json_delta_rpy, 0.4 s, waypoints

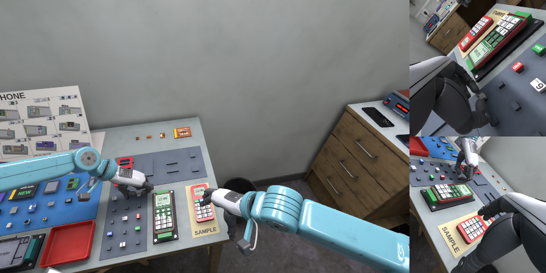R 348 51 908, -11 14 -98, 57 82 6, 96, tips 15 -12 123, 21 106 124, 4 106 125. L 389 330 832, 1 -1 -100, -45 89 -1, 6, tips 17 -31 106, 18 -63 108, 6 -43 74. Base. Camera 119 22 1454, 68 19 -71, 27 -96 0

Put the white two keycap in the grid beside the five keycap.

{"right": {"position": {"x": -0.1, "y": -0.2, "z": -0.1}}, "left": {"grip": 0.00, "thumb": {"thumb_x": 1.0, "thumb_y": -5.0, "thumb_z": 0.0}, "index": {"index_x": 1.2, "index_y": 7.0, "index_z": -0.8}, "middle": {"middle_x": -0.1, "middle_y": -0.2, "middle_z": -0.2}}, "base": {"forward": 0.1, "left": 0.0, "turn_left": 0.0}}
